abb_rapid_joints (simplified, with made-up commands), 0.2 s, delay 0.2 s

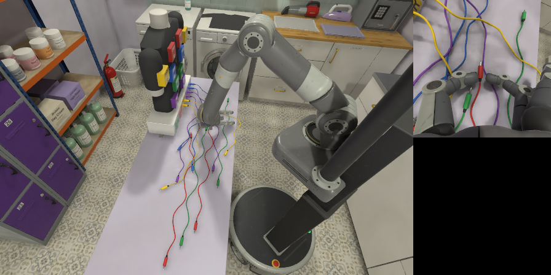R joints -32 52 2 113 107 -46 64, 575 145 18, 46 -43 -78, -53 -83 15, 14, tips 0 -20 158, 30 124 157, 0 17 160, -30 125 157. Torso joints 860. Base. Camera -100 689 887, 51 -39 -76, -58 -82 3
MoveAbsJ [-32.1,52.0,2.3,112.9,107.4,-46.1,64.1], v10, fine, tool0;
g_MoveTo 13.7;
Set_thumb [0.0,-19.8,158.3];
Set_index [30.3,124.2,157.2];
Set_middle [0.0,17.1,160.0];
Set_ring [-30.3,124.7,156.7];
Set_torso [860.1];
Set_base [0.0,0.0,0.0];

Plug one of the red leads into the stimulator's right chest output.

MoveAbsJ [-32.2,53.5,2.0,112.2,106.2,-45.6,64.9], v30, fine, tool0;
g_MoveTo 13.4;
Set_thumb [0.0,-19.7,158.3];
Set_index [30.3,124.5,157.0];
Set_middle [0.0,16.9,160.0];
Set_base [-0.1,0.0,0.0];
